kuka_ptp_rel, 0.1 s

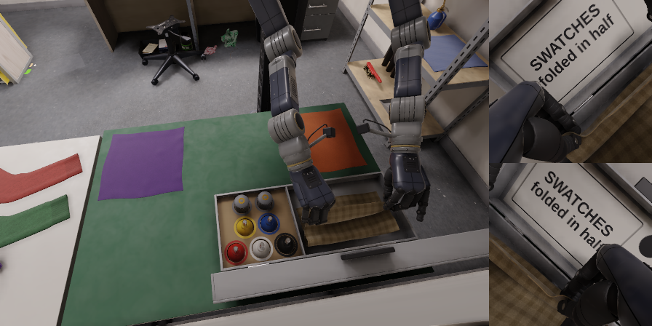R joints -27 47 51 50 4 -35 -47, 729 -99 71, 36 9 -93, 90 25 37, 0, tips 14 34 125, 18 48 124, 3 49 126, -12 47 122, -28 49 109. L joints 15 49 -57 51 14 -29 30, 727 85 71, 35 -7 -93, -91 20 -36, 0, tips 14 -39 124, 18 -50 125, 3 -48 126, -12 -47 122, -28 -103 103. Torso joints 597. Base. Camera 904 -305 638, -53 7 -84, 14 99 -1

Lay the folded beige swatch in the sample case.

R: PTP_REL {A1 -0.35, A2 -0.56, A3 0.10, A4 0.63, A5 0.02, A6 -0.37, A7 0.27}
L: PTP_REL {A1 0.25, A2 -0.64, A3 0.03, A4 0.56, A5 -0.50, A6 -0.18, A7 0.18}
